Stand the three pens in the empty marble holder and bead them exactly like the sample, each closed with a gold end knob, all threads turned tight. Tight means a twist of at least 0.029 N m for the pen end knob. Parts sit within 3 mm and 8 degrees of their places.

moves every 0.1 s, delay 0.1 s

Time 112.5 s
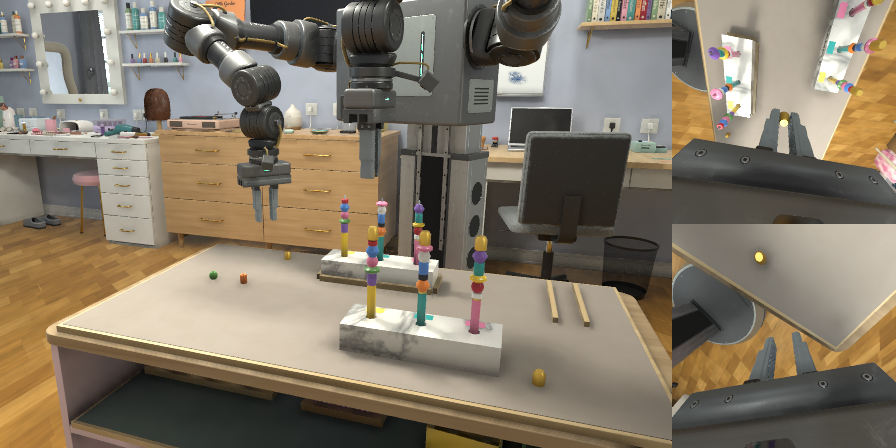C514 R460568528501600501411501455024e417462551 L512530448500600499466499406014e567440431

R500499500 L499503559501471500500e470493513
L499502549501479500500
L499502536502487500500
L499502519501494500500
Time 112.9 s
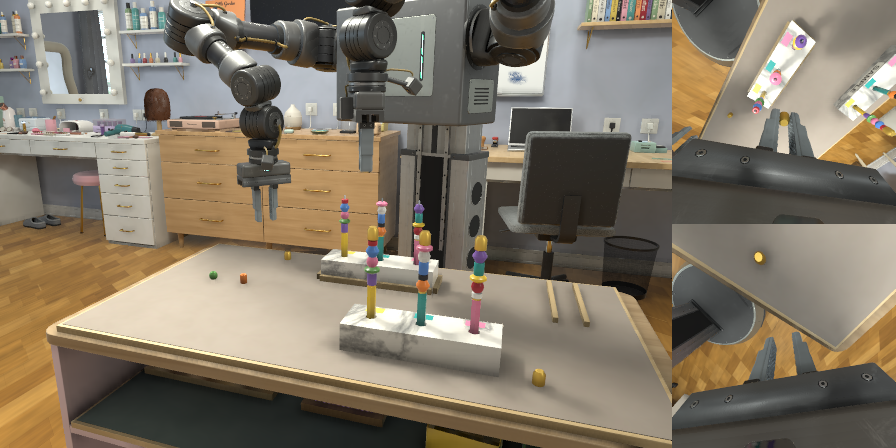C514 R459568528500600501411501455024e417462551 L512531471500600499507499400014e555436437

L500501506501498500500
hold
hold
B500500501
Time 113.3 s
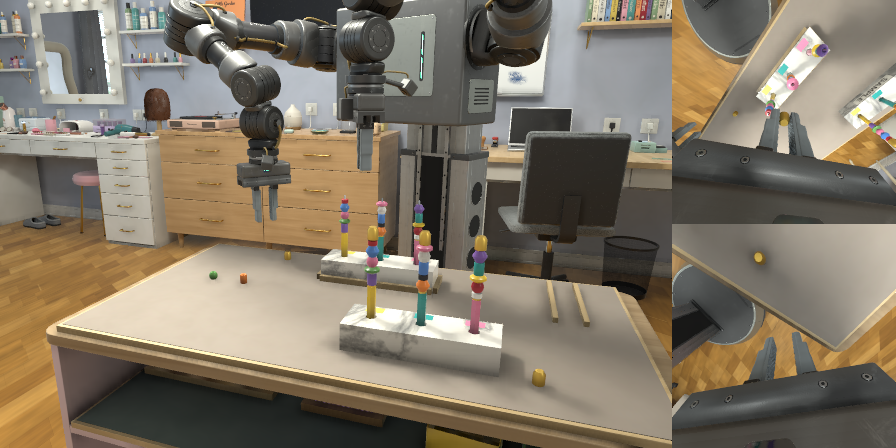C514 R460568527500600501410501455024e417462551 L512531476500600500513500401014e552437438

B500500511
B500500528
B500500545
R502499498 L503500498 B500500556
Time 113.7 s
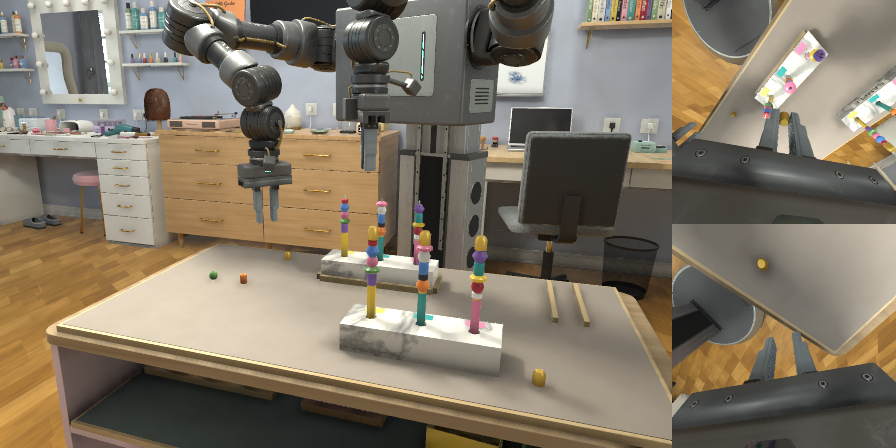C514 R461568524501600501412501452024e418462546 L515531475500600500516500401014e557437438

B500500557
B500500552
B500500537
B500500517
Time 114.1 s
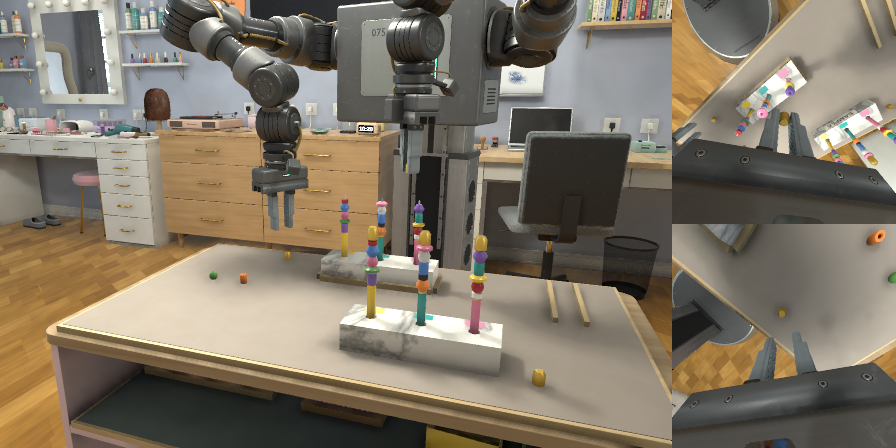C514 R471568509500600502421501438024e425462524 L533531469500600501532501405014e581437440

L498500501
R498501502 L497500501
hold
hold
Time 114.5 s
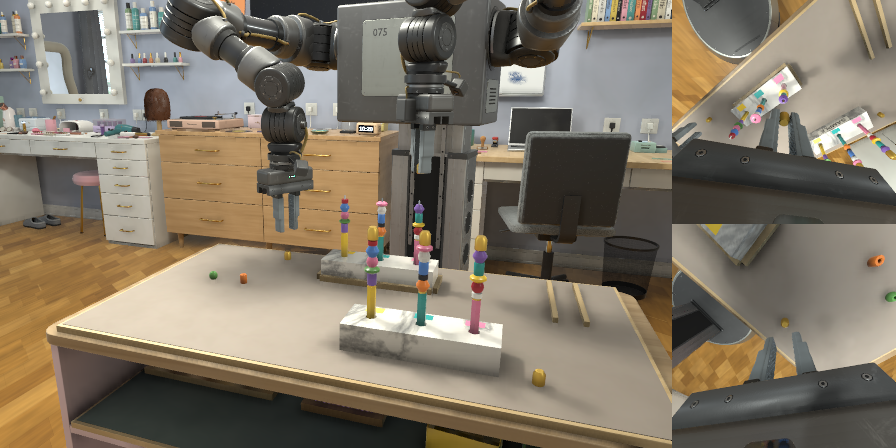C514 R473568507500600501423501436024e426462520 L536531469500600500535501406014e585437441

hold
R501507499 L501507500
R501514499 L502514500
R501518499 L502518500500499500500
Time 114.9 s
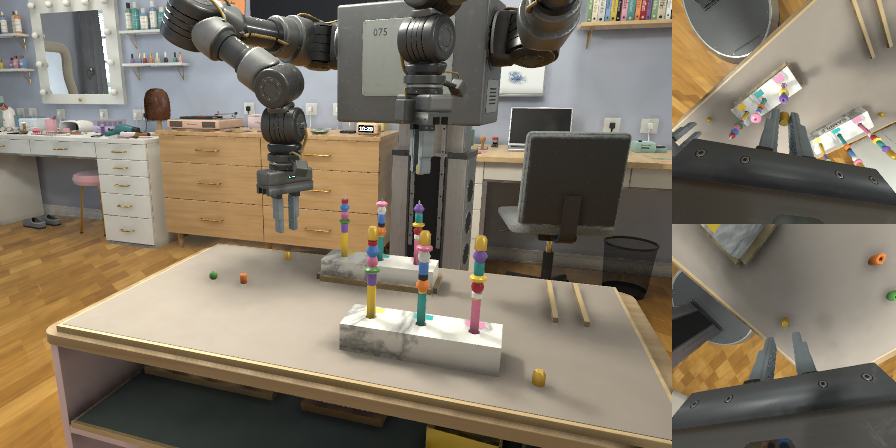C514 R473569507500600501423501436024e426463520 L536532469500600500535500406014e584438441

R502516499500499500500 L502516499
R501510499 L502510500
hold
hold
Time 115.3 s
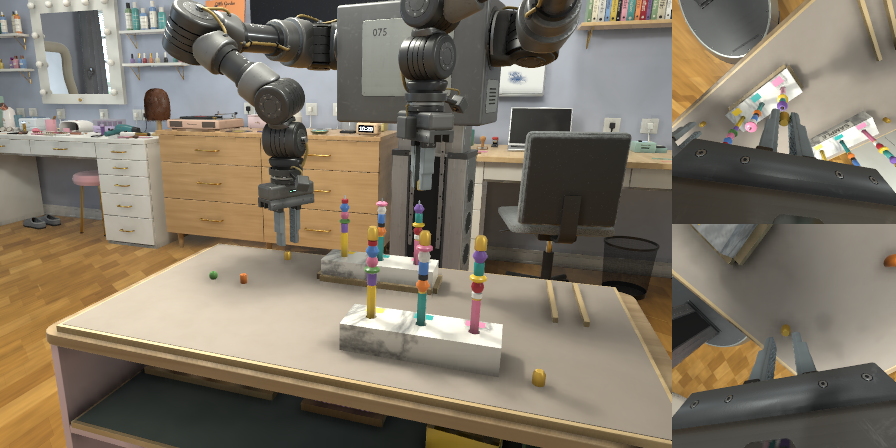C514 R474576506500600502424501435024e427469519 L537539468500600500536501407014e583443439

hold
R500511498
R500520497e499521501
R500518498e498523503
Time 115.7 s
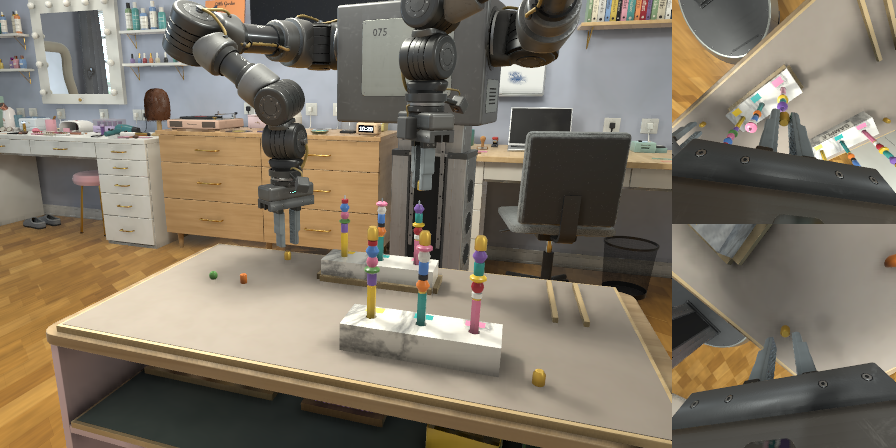C514 R474577506500600501424501435024e427470519 L537539469500600500536500407014e583443439

R500511499e498516503
R500506500e499509502
R500503501500500500488
R500501500
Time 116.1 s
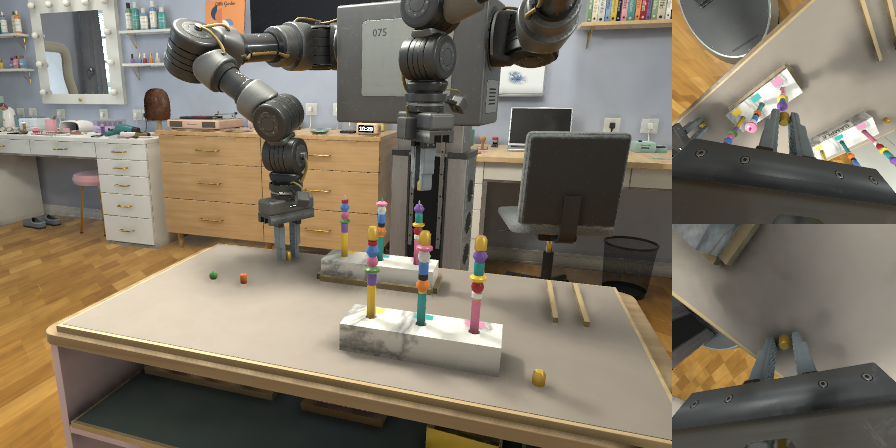C514 R474583505500600502424501435024e427478520 L537539468500600500536500407014e583443439

hold
hold
hold
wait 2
R501488500
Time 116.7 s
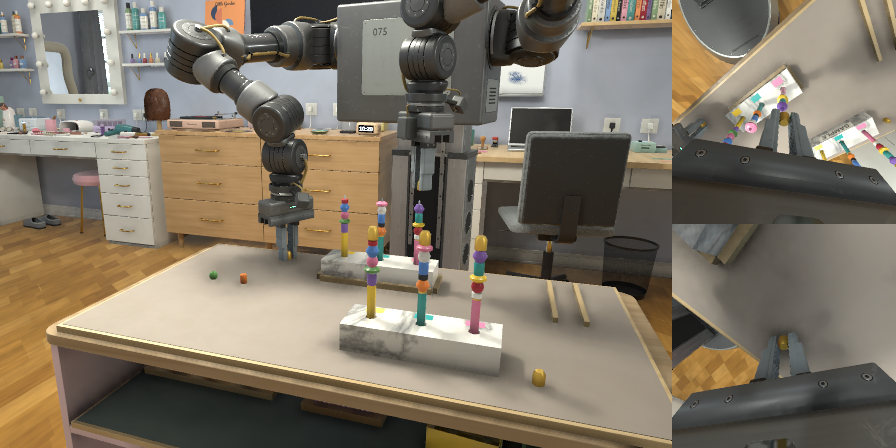C514 R474583505500600502424501435014e427478520 L537539468500600500536500407014e583443439

R503474498500501500500
R510461492500506500500
R518453486500511500500
R522451482500515501500
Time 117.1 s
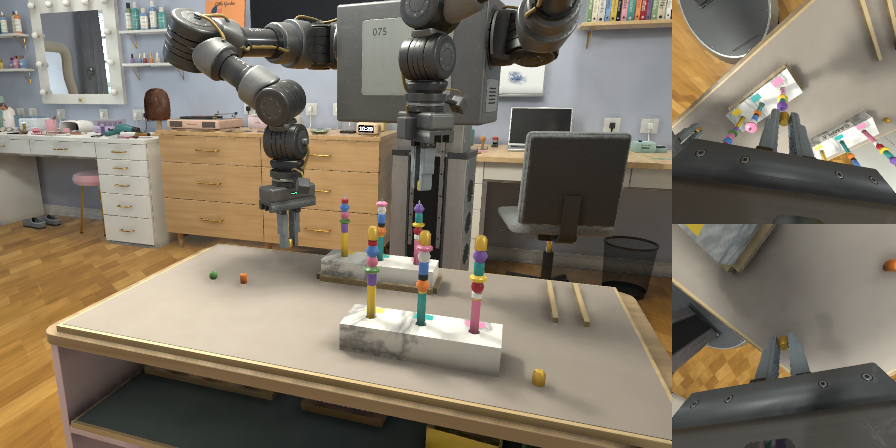C514 R475574504500600501421501438014e427471519 L537539468500600500536500407014e583443439

R525452479500518501500e524462486
R527455478500520500500e524464488
R529457477501520500500
R532461474501519500500
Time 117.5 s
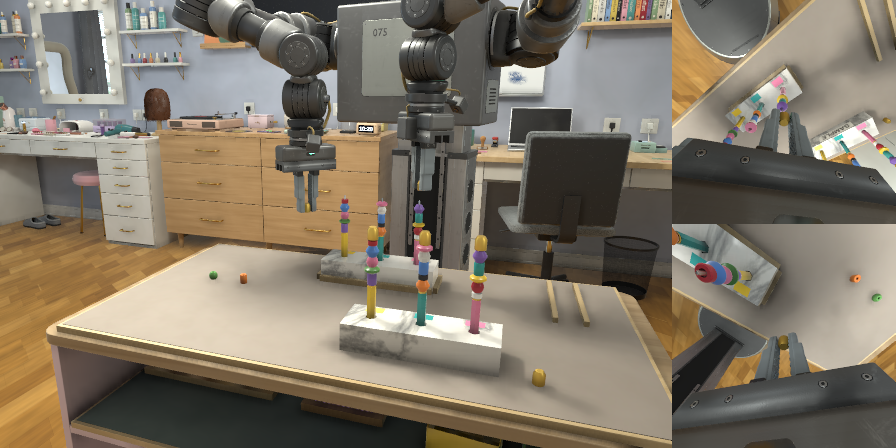C514 R486553495500600501408500460014e436455514 L537539468500600500536501407014e583443439

R535468472500517500500 L500500500
R531482475500513500500
R524494481500508500500
R513499490
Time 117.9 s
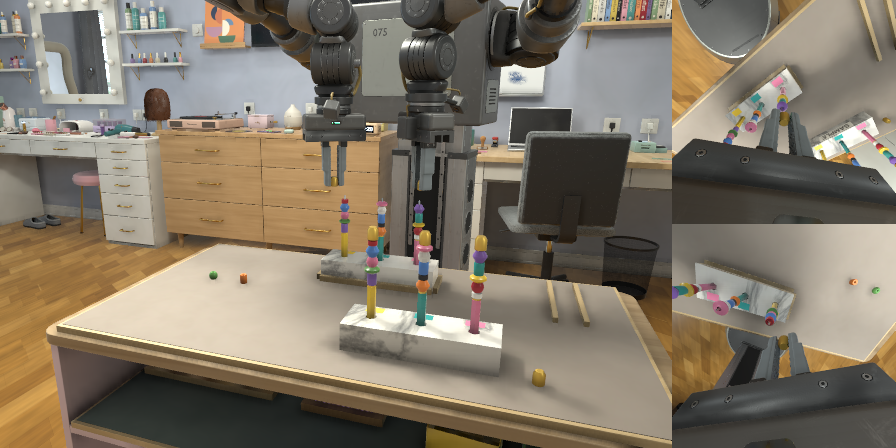C514 R500540484500600502401500484014e449446508 L537539468500600500536500407014e583443439

hold
R499500500
hold
R500501500 L500501500
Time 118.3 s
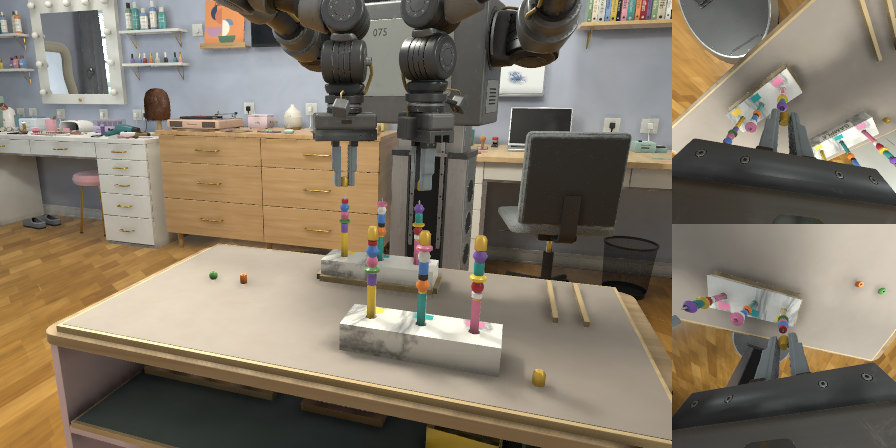C514 R503540482500600502401500487014e453447506 L537539468500600500536500407014e583443439

R501506498 L499507501
R501510497 L498512501
R500512498 L498513501
R500510499 L499510500
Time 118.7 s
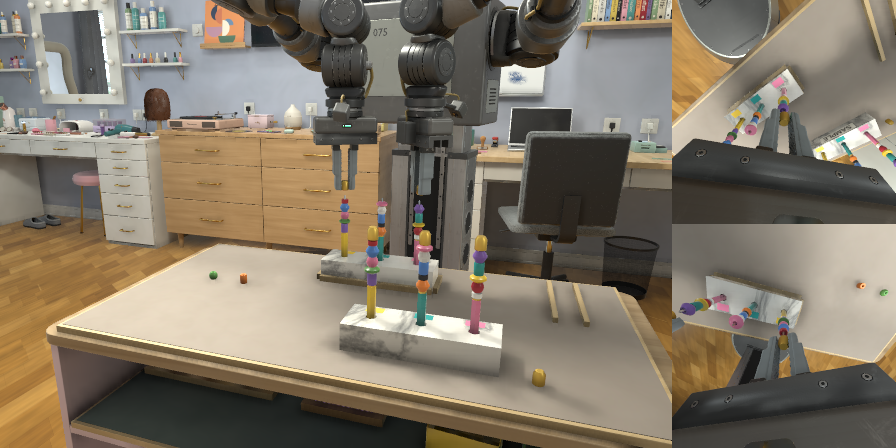C514 R503542481500600502401500487014e453449505 L536542469500600500536500407014e582445439

R500507500 L500507501
R500504500500504500500 L501504501499504500500
R500502501500525501500 L501502500499524500500
R500502501500547501500e501500499 L500502500500547500500e500496501
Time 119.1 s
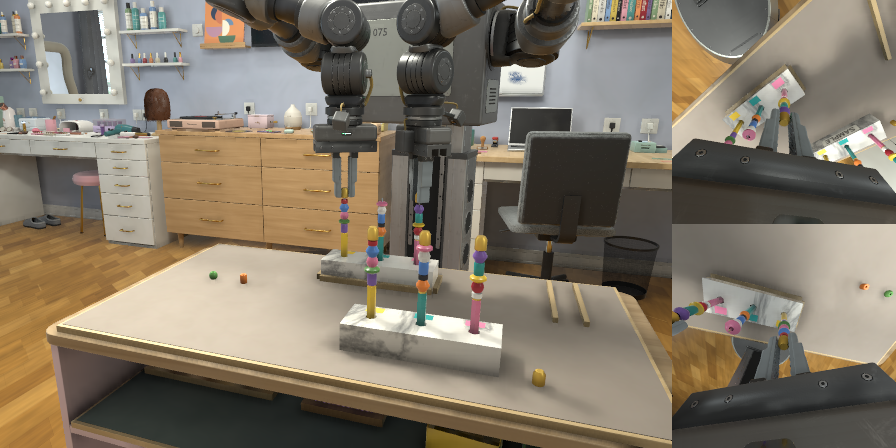C514 R503545480500600501401500489014e453451505 L536544469500600500534500406014e581448438

R500502500500557501500e502497500 L500502499500558500500
R500502500500560501500 L500502500500560500500
R500502500500561501500e499500500 L500502500500560499500
R499502500500560501500e500498500 L500502500500560499500
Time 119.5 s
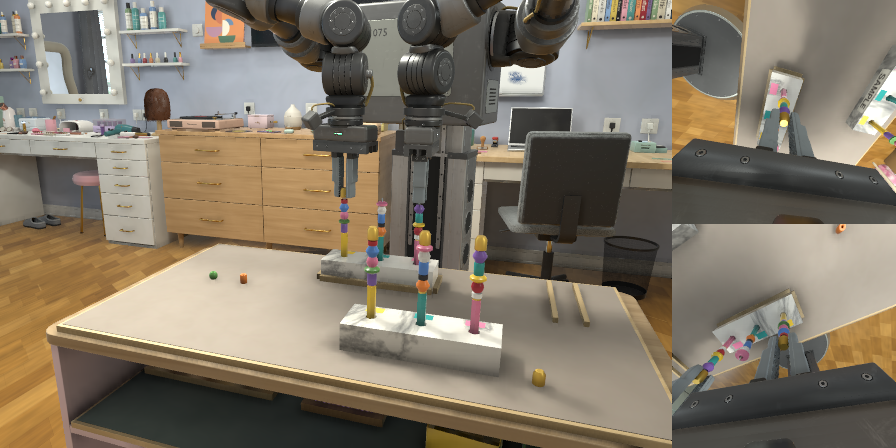C514 R503545481500600501421499561014e453452505 L536545469499600500459500409014e581446439

R500502500501560501500e501502499 L500502500500561500500
R500502501501561500500e501499500 L501502500500561500500
R500502500500560501500 L501502500500560500500
R500502500500560501500e501504499 L500502501500561500500
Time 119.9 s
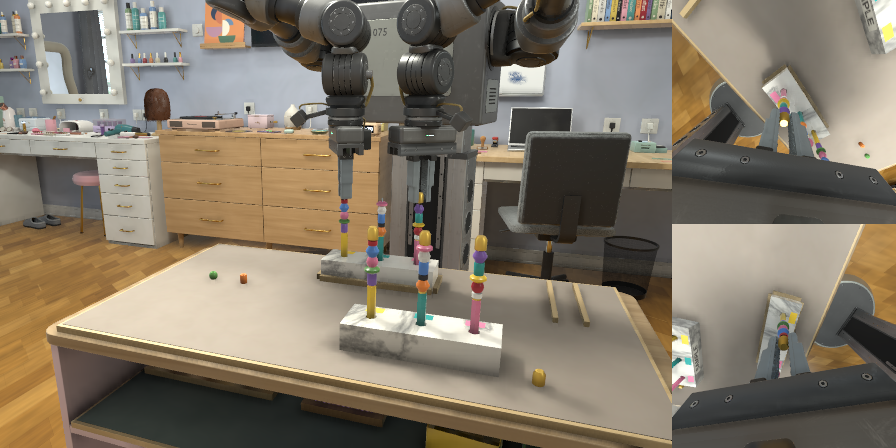C514 R503545481500600501497499600014e453451505 L536545469499600500404499473014e580446439

R500501500501561501500e500499500 L500502500500561500500
R499501501501560501500 L500502500499561500500
R500501501500560501500e497507500 L500502500499561500500e496497502
R500501500500556500500e498504500 L500501500500556500500
